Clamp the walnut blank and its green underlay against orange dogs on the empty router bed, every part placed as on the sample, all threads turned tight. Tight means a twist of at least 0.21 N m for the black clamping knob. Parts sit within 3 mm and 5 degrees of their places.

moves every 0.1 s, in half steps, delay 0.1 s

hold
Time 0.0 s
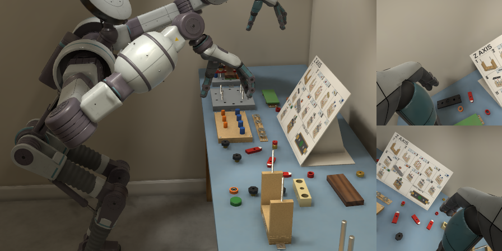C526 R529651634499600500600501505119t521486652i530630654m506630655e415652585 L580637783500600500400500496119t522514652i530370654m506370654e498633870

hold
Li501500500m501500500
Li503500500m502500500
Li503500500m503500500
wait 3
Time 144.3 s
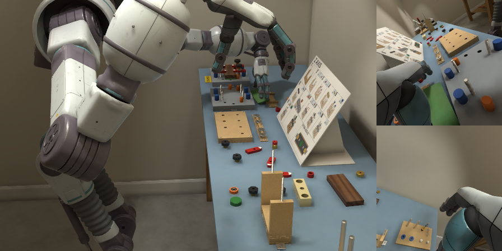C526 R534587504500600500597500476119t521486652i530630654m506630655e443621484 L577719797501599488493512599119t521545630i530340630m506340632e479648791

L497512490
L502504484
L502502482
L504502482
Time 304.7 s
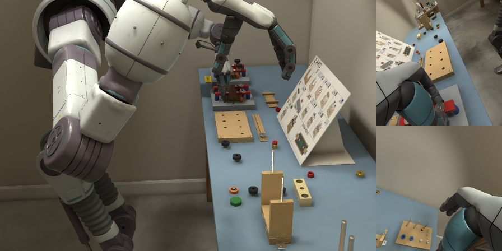C526 R534587504500600500597500476119t521486652i530630654m506630655e444622485 L534706781500600500476500597010t521464653i524422655m509445579e430611822

hold
Lt500501500i500499500
Lt500501500
Lt500504500i499495500
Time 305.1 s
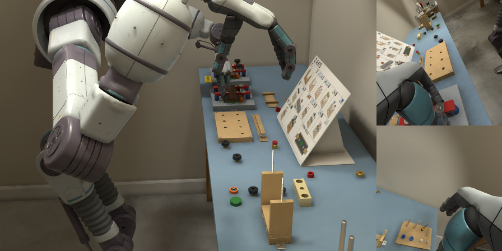C526 R534587504500600500597500476119t521486652i530630654m506630655e444622485 L534706781500600500476500597013t521466653i523421655m509445579e430611822

Li499496500
Lt500502500i499496500m500500502
Lm500500507
Lt500499500m500500507
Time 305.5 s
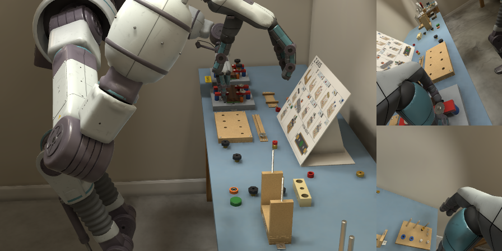C526 R534587504500600500597500476119t521486652i530630654m506630655e444622485 L534706781500600500476500597018t521469653i522416655m509445582e430611822

Li500500499m500500505
Lm500500503
L500498500m500500503
L500490500m500500503
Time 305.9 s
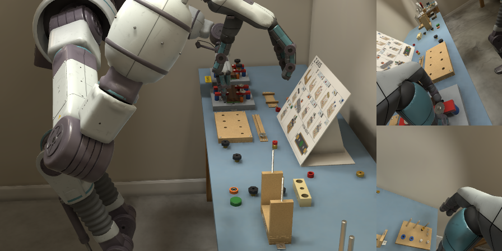C526 R534587504500600500597500476119t521486652i530630654m506630655e444622485 L534706781500600500476500597017t521468653i523416655m509445588e430611822

L500476498m500500503
L503468490500494500500m500500503
L508466479500488500500m500500503
L518474458500476500500
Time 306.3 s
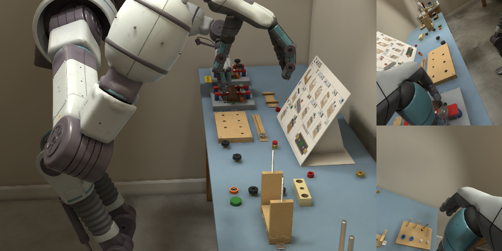C526 R534587504500600500597500476119t521486652i530630654m506630655e444622485 L535701779500600500472500596017t521468653i523416654m509446591e429607822

L528482434500462500500m500500502
L534490419500452500500
L537494411500448500500
L537496409500448498500
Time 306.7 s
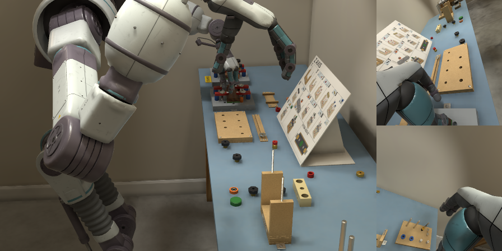C526 R534587504500600500597500476119t521486652i530630654m506630655e444622485 L541698764499600500444499583017t521468653i523416654m509446593e430608822

L535498413500450498500
L534500415500452498500
L535504409500450498500e518590476
L537506405500446498500e522622462
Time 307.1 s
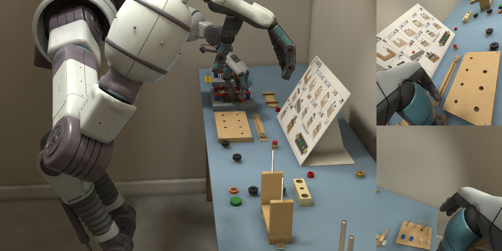C526 R534587504500600500597500476119t521486652i530630654m506630655e444622485 L548698746499600500419499559017t521468653i523416654m509446593e434620819

L539510403500444498500
L541512404502442496500
L544512402502442496500
L542516400502442498500
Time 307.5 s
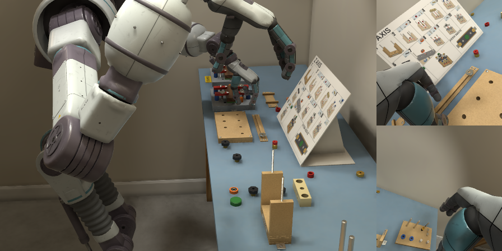C526 R534587504500600500597500476119t521486652i530630654m506630655e444622485 L557700727499600499403499523017t521468653i523416654m509446593e442648806

L540520399502442498500
L540522399504442498500
L537524405504446498500
L532526415502452500500
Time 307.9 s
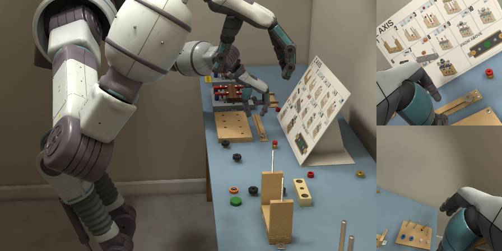C526 R534587504500600500597500476119t521486652i530630654m506630655e444622485 L565704707500600499401500483017t521468653i523416654m509446593e456674781

L524524434502462500500
L517522453502474500500e535534431
L510514475502486498500
hold
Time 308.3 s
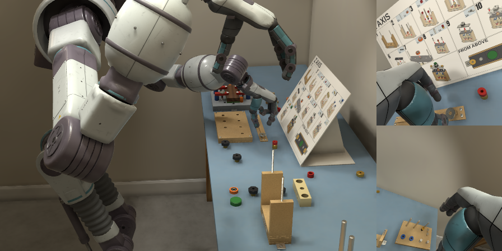C526 R534587504500600500597500476119t521486652i530630654m506630655e444622485 L569708697500600499407500463017t521468653i523416654m509446593e464682767

L498504500502498500500
L498500500
hold
hold
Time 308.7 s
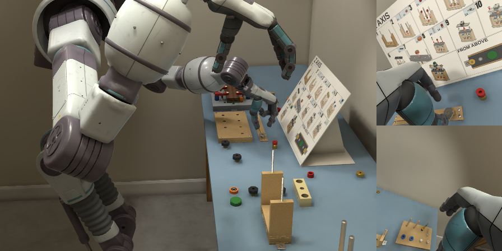C526 R534587504500600500597500476119t521486652i530630654m506630655e444622485 L569709697500600500407500463017t521468653i523416654m509446593e464683766

L500510498
L500522496
L498532496
L498530498
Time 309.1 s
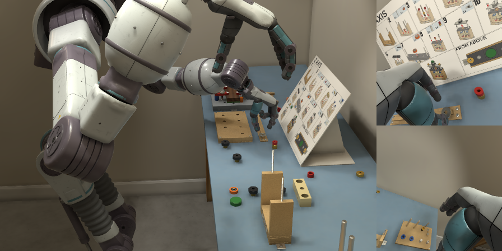C526 R534587504500600500597500476119t521486652i530630654m506630655e444622485 L569712696500600500407500463017t521468653i523416654m509446593e463684765

L500524500
L500516500
L500510500
hold
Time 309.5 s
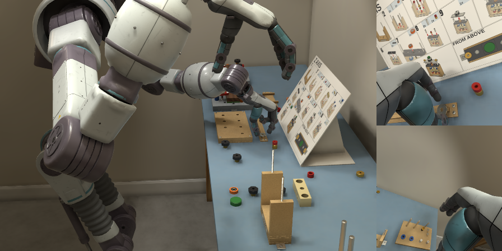C526 R534587504500600500597500476119t521486652i530630654m506630655e444622485 L569716696500600500407500463017t521468653i523416654m509446593e461684765

hold
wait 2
L500504500
L500508500
L500510500
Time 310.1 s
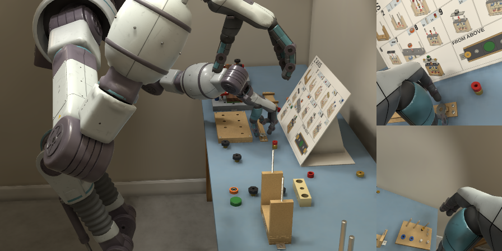C526 R534587504500600500597500476119t521486652i530630654m506630655e444622485 L569717696500600500407500463017t521468653i523416654m509446593e461685765

L500508498
L500508500
L500508500
L500508500
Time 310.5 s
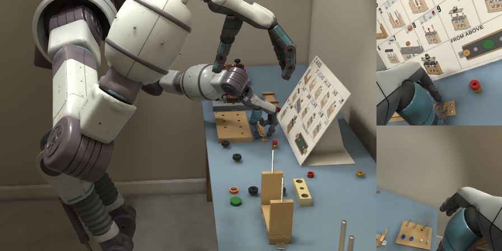C526 R534587504500600500597500476119t521486652i530630654m506630655e444622485 L569718696500600500407500463017t521468653i523416654m509446593e461685764

L500500500
Li500500501
L500500500
hold
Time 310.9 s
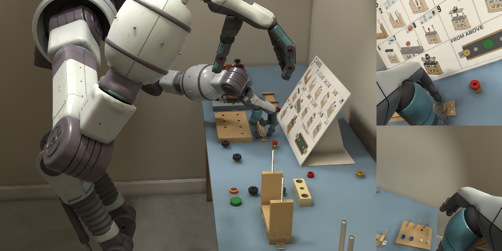C526 R534587504500600500597500476119t521486652i530630654m506630655e444622485 L569718696500600500407500463017t521468653i523416655m509446593e461685764

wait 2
L500500500t500497500i500505500
L500498500t501495500i501507500
Lt500495500i501508500
Lt500495500i501507500
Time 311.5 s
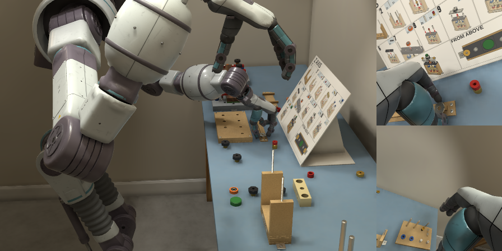C526 R534587504500600500597500476119t521486652i530630654m506630655e444622485 L569718696500600500407500463011t521465653i523421655m509446593e461685764

Lt500498499i500504499m500500499
Lt501494498i501507497m500500497
Lt501493498i501508497m500501496
Lt501491498m500500496
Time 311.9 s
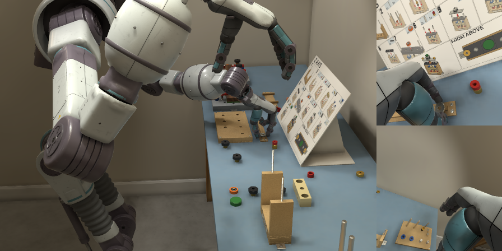C526 R534587504500600500597500476119t521486652i530630654m506630655e444622485 L569718696500600500407500463010t521464653i524423655m509446591e461685764

Lm500500496
Lm500500496
Lt501492498m500500496
hold
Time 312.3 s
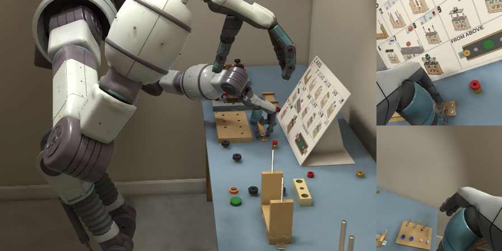C526 R534587504500600500597500476119t521486652i530630654m506630655e444622485 L569718696500600500407500463009t521464653i524423655m509446586e461685764

Lm500500496
hold
L500496502m500500496
L500484504500502500500
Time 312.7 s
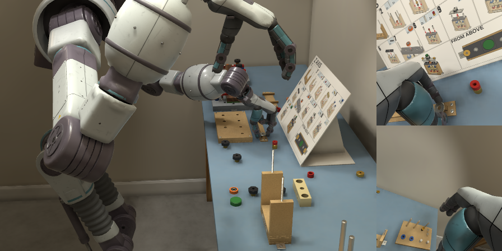C526 R534587504500600500597500476119t521486652i530630654m506630655e444622485 L569718696500600500407500463009t521464653i523423655m509446582e461685764

L497470510500504500500m500499498
L491464527500514500500
L483466551500524500500
L477470576498534500500
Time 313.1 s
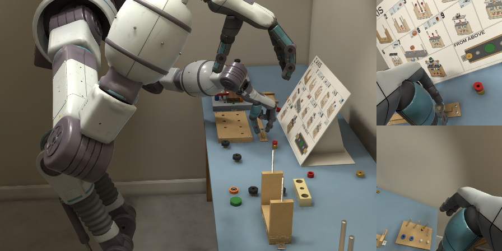C526 R534587504500600500597500476119t521486652i530630654m506630655e444622485 L568712700500600500405500469010t521464653i523423655m509445579e459680772

L469474593498542502500e442416623
L468476605498548502500e437394633
L466476607498550500500e433378628
L466480605498548500500e433370616
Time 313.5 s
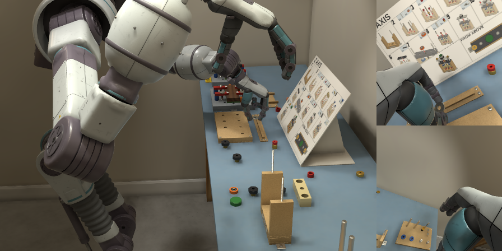C526 R534587504500600500597500476119t521486652i530630654m506630655e444622485 L561707719500600501400500499010t521464653i523423655m509445579e446661797

L466478605498548502500
L466482605498550502500
L466484607498550502500
L466486605498548502500
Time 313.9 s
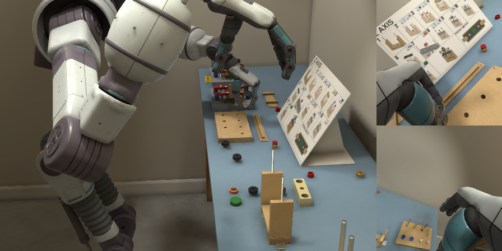C526 R534587504500600500597500476119t521486652i530630654m506630655e444622485 L554703739500600501406500534010t521464653i523423655m509445579e435632815

L468488601496546502500
L469492597496544502500
L471492596498544502500
L469494595498544502500
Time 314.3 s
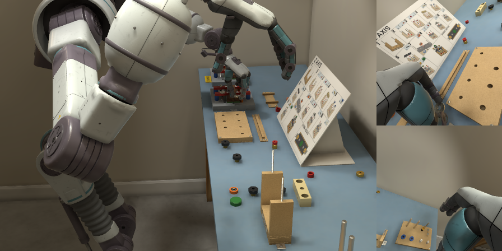C526 R534587504500600500597500476119t521486652i530630654m506630655e444622485 L547701759500600500421500562010t521464653i523423655m509445579e430611822

L469496595498544502500
L468496599500546500500
L466496601500548500500
L466496601498548502500
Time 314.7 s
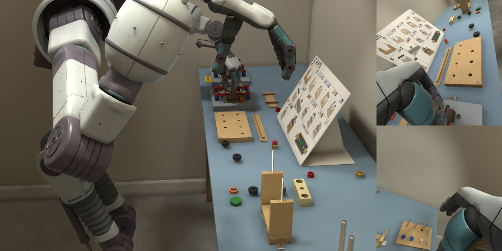C526 R534587504500600500597500476119t521486652i530630654m506630655e444622485 L541700779501600500445500583010t521464653i523423655m509445579e427603823

L469502593498544504500
L474508578500536502500
L481516556502526502500
L486518537502518502500
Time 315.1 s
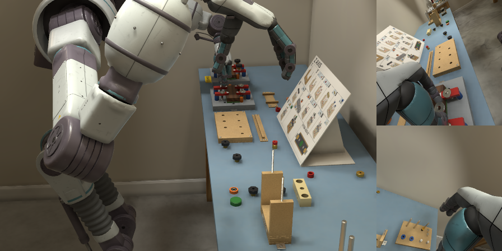C526 R534587504500600500597500476119t521486652i530630654m506630655e444622485 L535700796501600499471501596010t521464653i523423655m509445579e428606823

L492514517
hold
hold
L500500500
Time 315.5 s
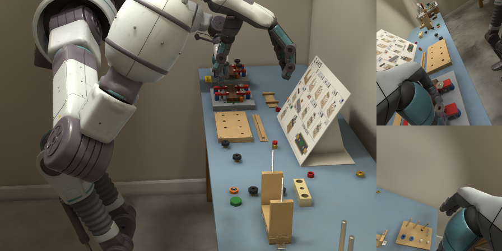C526 R534587504500600500597500476119t521486652i530630654m506630655e444622485 L534702800500600500476500597010t521464653i523423655m509445579e428608822

hold
L502502502
L502506504
L500510502
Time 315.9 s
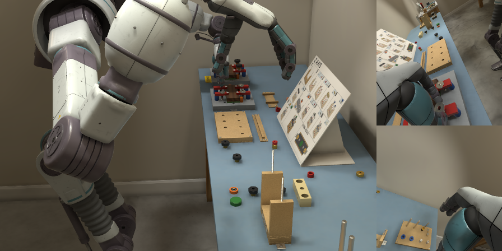C526 R534587504500600500597500476119t521486652i530630654m506630655e444622485 L534703800500600500476500597010t521464653i523423655m509445579e429609822

L500512502
L500512500
L500512500
L500512500
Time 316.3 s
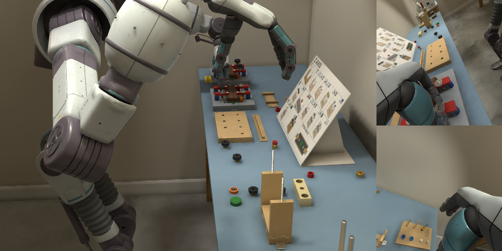C526 R534587504500600500597500476119t521486652i530630654m506630655e444622485 L534705800500600500476500597005t522461652i524426654m509445579e429611822

L500510500t500497499
L500500500t500499500m500500501
Lm500500502
Lt500498500i500502500
